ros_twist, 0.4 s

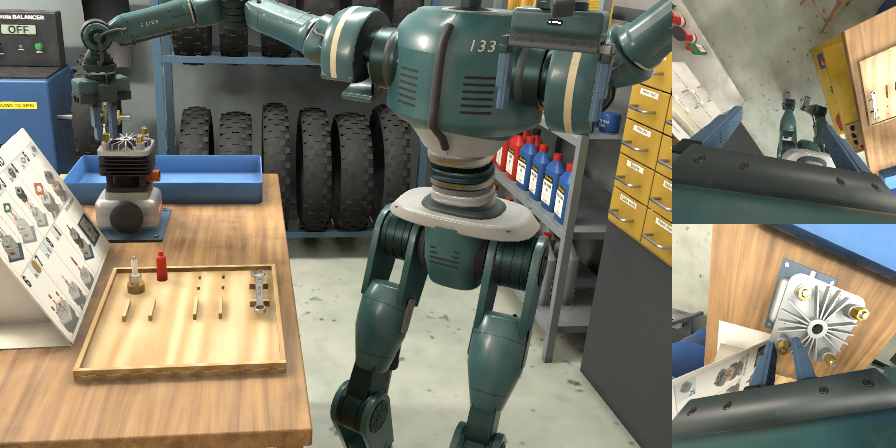R 233 -728 232, -1 1 -100, -93 36 1, 22. L 345 233 440, 0 0 -100, 0 -100 0, 110. Base. Camera 1278 451 617, -81 -46 -36, -51 86 3

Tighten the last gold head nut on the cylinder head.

right_twist: {linear: {x: 0.002, y: 0.001, z: 0.001}, angular: {x: 0.02, y: -0.01, z: 1.89}}
right_gripper: {position: 0.000}
left_twist: {linear: {x: 0.000, y: 0.000, z: 0.000}, angular: {x: 0.00, y: 0.00, z: 0.00}}
left_gripper: {position: 0.110}
cmd_vel: {linear: {x: 0.000, y: 0.000}, angular: {z: 0.000}}
